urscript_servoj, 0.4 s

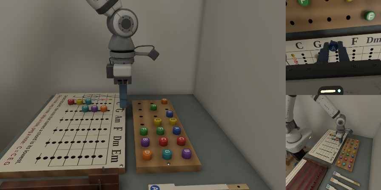R joints -16 33 106 0 40 16, 560 144 54, 0 0 -100, 0 -100 0, 21. Torso joints 430. Camera 571 -434 305, 8 93 -37, 100 -7 2
servoj([-0.2813, 0.5835, 1.8528, -0.0046, 0.7054, 0.2849])
rq_move(207)
set_torso([0.430])

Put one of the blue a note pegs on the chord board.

servoj([-0.3261, 0.4369, 2.1484, -0.0032, 0.5629, 0.3284])
rq_move(228)
